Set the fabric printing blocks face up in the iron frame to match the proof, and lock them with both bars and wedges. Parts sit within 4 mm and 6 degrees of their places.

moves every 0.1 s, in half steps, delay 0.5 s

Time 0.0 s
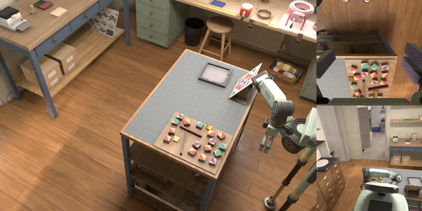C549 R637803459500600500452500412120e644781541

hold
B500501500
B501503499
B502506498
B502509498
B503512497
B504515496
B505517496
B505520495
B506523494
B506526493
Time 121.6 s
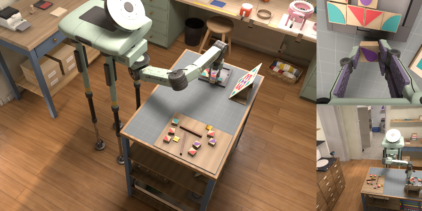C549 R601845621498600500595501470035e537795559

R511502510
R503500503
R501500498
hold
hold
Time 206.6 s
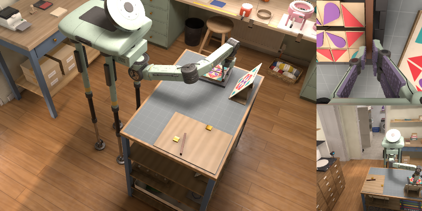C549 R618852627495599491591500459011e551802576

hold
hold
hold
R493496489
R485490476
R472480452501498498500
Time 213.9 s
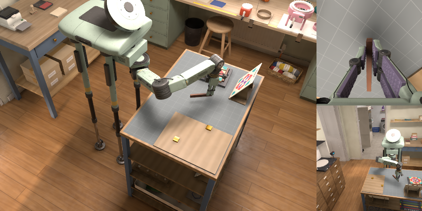C549 R589846585499600499510500401011e510796538

R531510556501526498500e547526536
R520522535500516500500e531528520
R508516513
hold
R500500500
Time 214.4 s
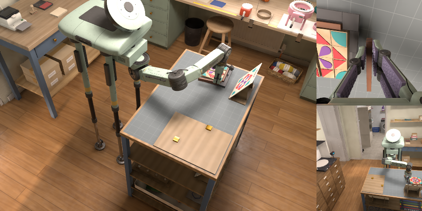C549 R603846612499600500468499405011e532795554

hold
hold
hold
R500506500
R499514502
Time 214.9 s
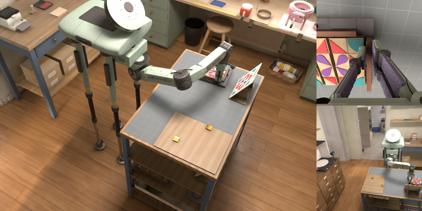C549 R607849618500600500459500409011e539799560

R499516502
R501512504
R503506510
R506502513
R506500513
R505500515501502498500
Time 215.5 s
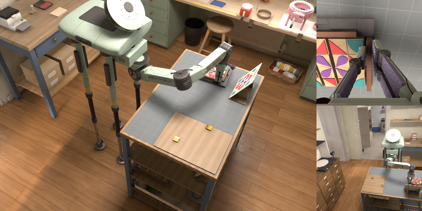C549 R607851618500600500459500409011e540800559

R506500513
R505500510
R504500508502500501500
hold
R502500501501500498500
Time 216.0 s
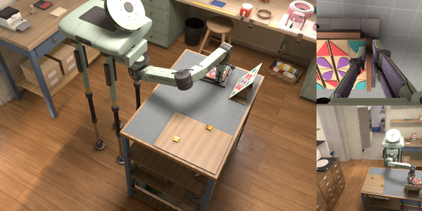C549 R608852621500600500459499409011e542800561

R503500499499500496500
R501500498496500492500
R496502499494500492500
R494502500495500490500
R495500502497502490500
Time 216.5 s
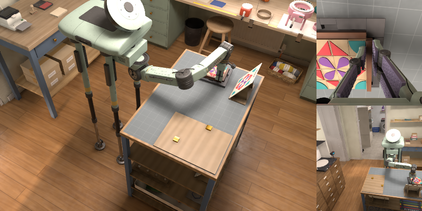C549 R609852623500600500459500409011e542801562

R495498502498500495500
R495500502499500497500
hold
hold
hold
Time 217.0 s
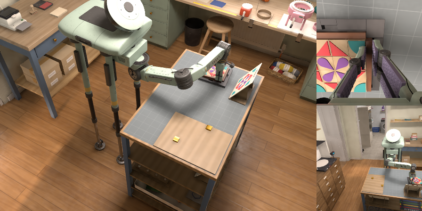C549 R608852623508600497459500409011e540799561

R497502501500500500510
R497502501500500500506
hold
hold
hold
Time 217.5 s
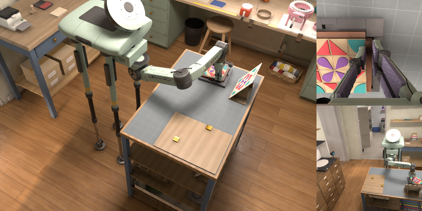C549 R608852623510599496458500409011e540798560

hold
R498494489499500502500
R495490471
R490480445
R484474420501502503500
R478478399
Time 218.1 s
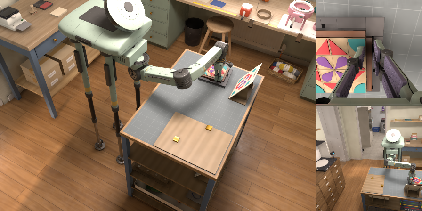C549 R608852623510599496458500409018e539798560

R476488388501502503522
R476494383502502505500
R476498381
R477500384501502504500
R477500386
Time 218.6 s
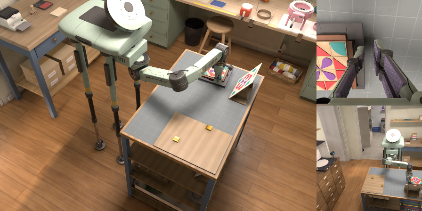C549 R604847606508600496458500409018e530797551

R476500383501502503500
R474500381501502503500e452522468
R477500384501502504500e460520475
R477502386501502504500e462508482
R476502381501502504500e465508485
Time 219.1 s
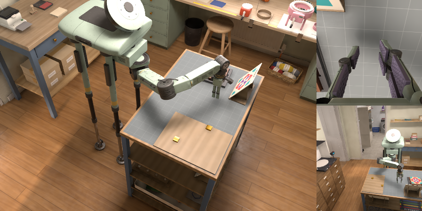C549 R598846578505600498456500410040e517799540

R476500388
R479500397499502502500
R483502411499502502500
R487512434499502502500
R492522463
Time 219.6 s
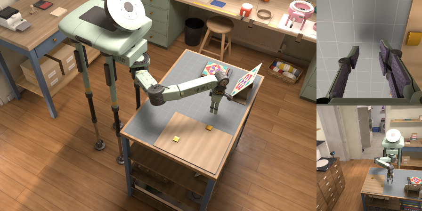C549 R591846543502600500455501411040e502804532

R497516484
R499504496
hold
hold
R500512500
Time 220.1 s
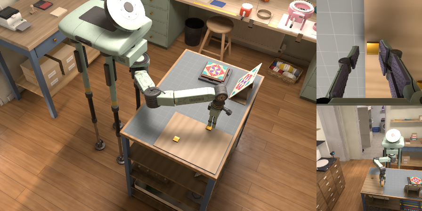C549 R587848522500600501453501411040e499806530

R500522500
R500532500
R500534500
R500528500
R500518500
R499510502
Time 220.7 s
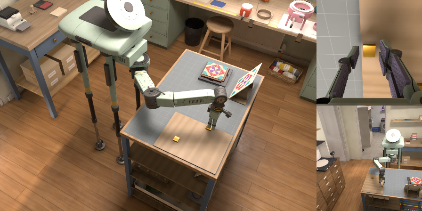C549 R586851521500600500454500411040e498808529

hold
hold
R501500498500500500487
hold
hold
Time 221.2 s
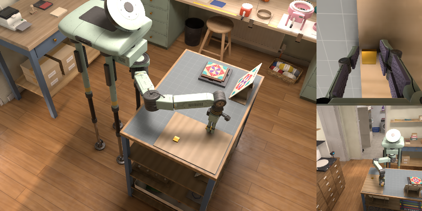C549 R586858521500600500453500411040e497810529

hold
hold
hold
R504492514
R508480531498500499500
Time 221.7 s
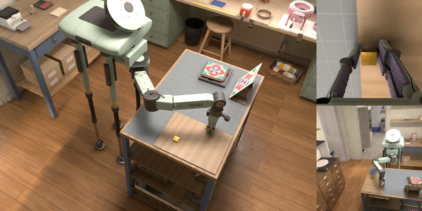C549 R586858521500600500453500411030e497811528

R518458557495498496500
R526444581494498494500
R532454602492498493500
R536472614490496492500
R539488618491496490500
R540496616493496491500
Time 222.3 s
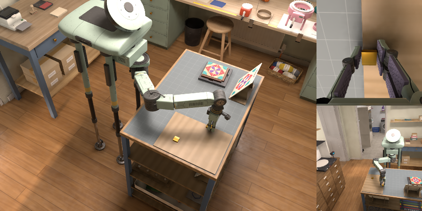C549 R588856525501600499453499412030e498808530

R540500620493496491500e556490528
R542500616491498490500
R543500617491498488500
R544500615493498489500
R546500616493496489500e578508551
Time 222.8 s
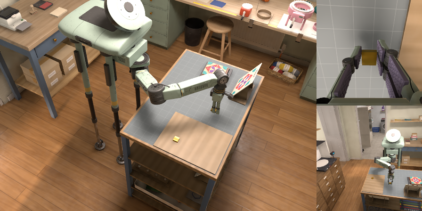C549 R596847551508599491456495410030e505801534

R547500614491496490500e584520557
R551500614491498490500
R555500615491498488500
R554500610491498488500
R555500609491498488500
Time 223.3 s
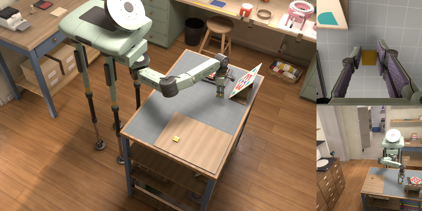C549 R608847583517597483457492410030e522797545

R552500599493498489500
R544502586494498492500
R532516558496498492500
R520528535498498495500
R508522513
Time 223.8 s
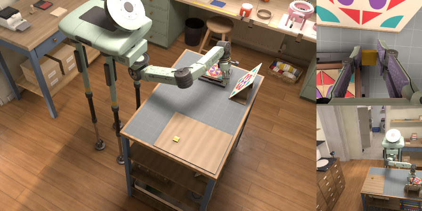C549 R622847614526593475458488410030e543798565

R504508501
hold
hold
R495502502
R490504505
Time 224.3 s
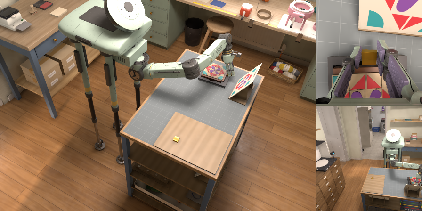C549 R632851634533590471459486410030e554800583

R488504504
R490500503
R492494504502500505500
R494490504505502510500
R492488506508504520500
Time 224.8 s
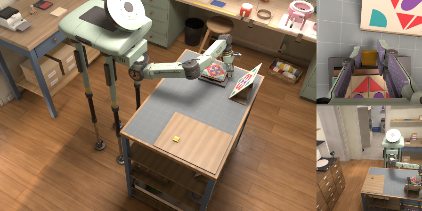C549 R632852635533590471459486410030e554800583

R491490507512504526500
R491492507513504530500
R492496506514504533500
R492500504515504531500
R492502504512504527500
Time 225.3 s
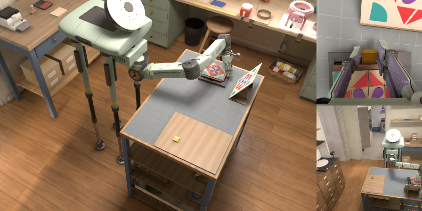C549 R630851635530591472459486410030e554800583

R496502505508502520500
R500500506506502513500
R501500504506502508500
R502502501507502505500
R499504496513500500500
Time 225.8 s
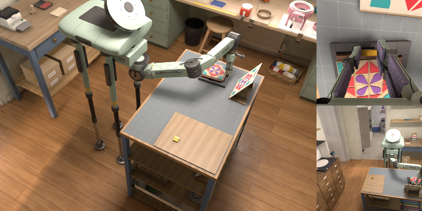C549 R627850637500599485459486410030e558805591

R498506493518500498500
R498504493513502498500
hold
R500500500500500500500
hold
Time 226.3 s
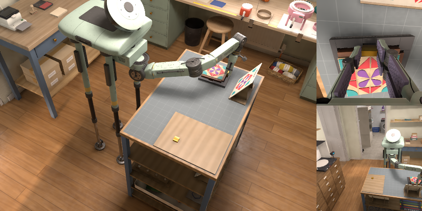C549 R627850638490599492459488410030e559807592

hold
R499504497504500499500
R499508496509500499500
R501508496
R501504498504500501500
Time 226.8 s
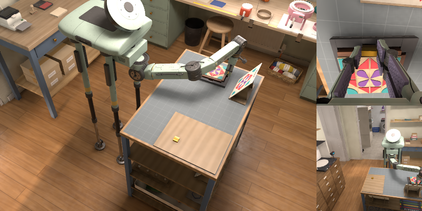C549 R627851637492600499459496409030e558808588

R500502500
hold
hold
R500500500498500499510
R500502500498500499507
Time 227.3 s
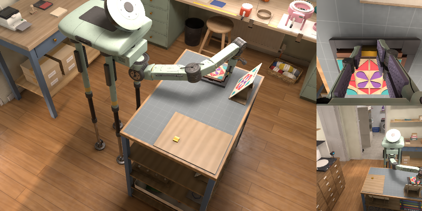C549 R627853636492600503458500409030e558809586

hold
hold
hold
hold
hold
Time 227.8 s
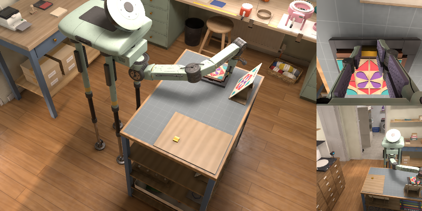C549 R627853636492600503459500409030e558809586

R500498500
hold
hold
hold
hold
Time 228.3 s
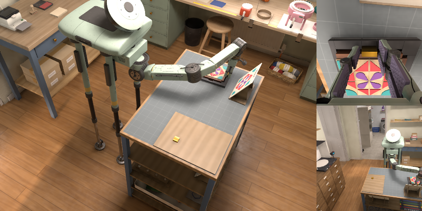C549 R627853636492600503458500409037e558809586

hold
hold
hold
hold
hold
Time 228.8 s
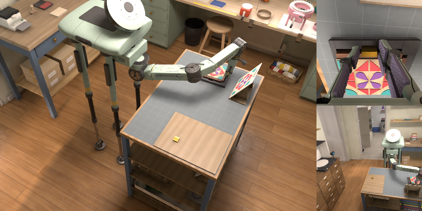C549 R627853636492600503459500409037e558809586

R500496500
R499488497
R493476489500496500500
R485470478501492498500
R469474455501486498500
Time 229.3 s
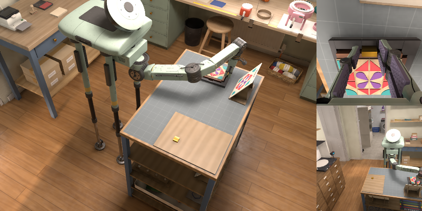C549 R627853636492600503459500409037e558809586

R456484433500480500503
R443492416500474500500
R435498407500470500500e438486404
R433500402500468500500e429484407
R430502399500468500500
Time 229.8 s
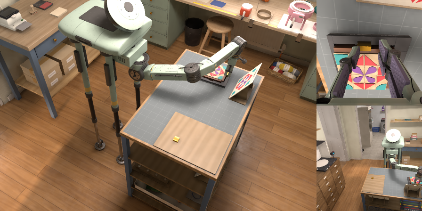C549 R625848633493600503462500407037e556807583

R431502401500468500500
R431500401500468500500
R432500399500468500500e416498432
R433500402500470500500e408484442
R431500401500470500500
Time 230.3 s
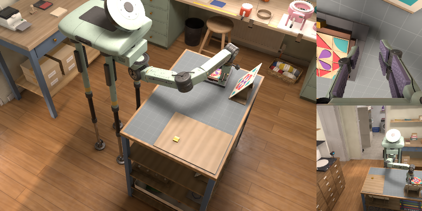C549 R606846606494600501490500400040e538804555

R431500401500468500500
R433500400500468500500e403496462
R433500402500470500500e400488471
R432498404500470500500
R435500403500470500500e405500481
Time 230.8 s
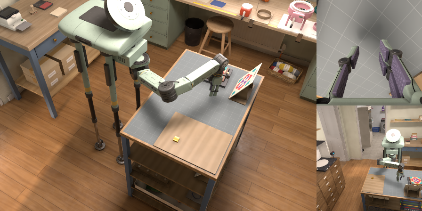C549 R590846582495600499516500401040e519803540

R433502400500468500500e404492489
R431500401500468500500
R431500401501468498500e415510495
R435500403501470498500e418496505
R433500402500470500500e428500506
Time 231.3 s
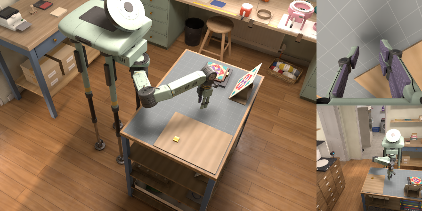C549 R569846553497600499547500412040e486804528

R433500402500468500500
R433500402500468500500e442504509
R432500404500470500500e446490515
R440498413500472500500e460496511
R448502424500476500500
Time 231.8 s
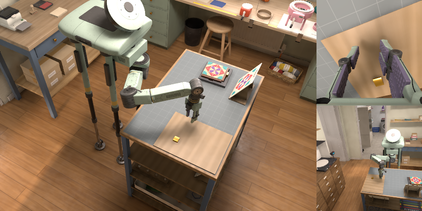C549 R551846526499600499570500429040e463804528

R466514448500482500500
R479520469500490500500
R490516486
hold
hold
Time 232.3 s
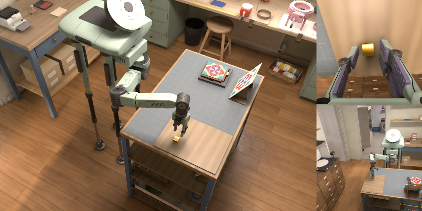C549 R535846504500600500586500448040e452805530

hold
R500500500500498500500
R500502500
R500512500
R500524500
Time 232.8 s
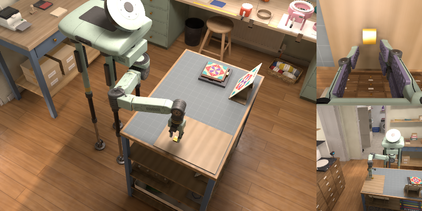C549 R531849498500600500589500454040e449808530

R500532500
R500534500
R500528500
R500518500
R500510500
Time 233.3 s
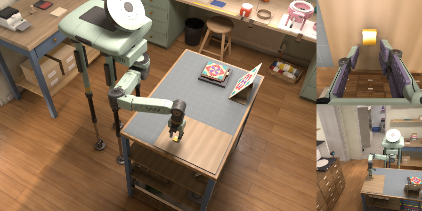C549 R531852497500600500589500455040e448809530

R500506500
hold
hold
R502500501500500500487
hold
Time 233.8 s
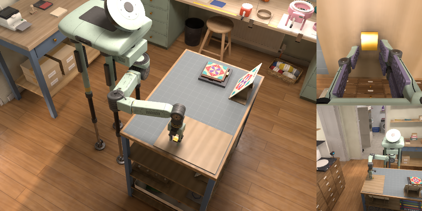C549 R531858497500600500589500455040e448812529

R500500500
hold
hold
hold
hold
hold
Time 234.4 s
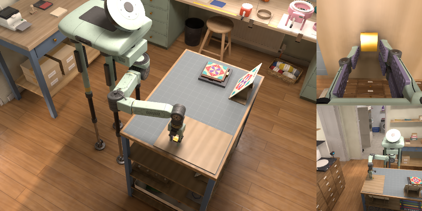C549 R531859498500600500589500455036e448813529

R506490513497500501500
R513478528496500501500
R526458552494500500500
R539446575493500502500
R549454596491500501500
R554472606489500500500
R556488611489500502500
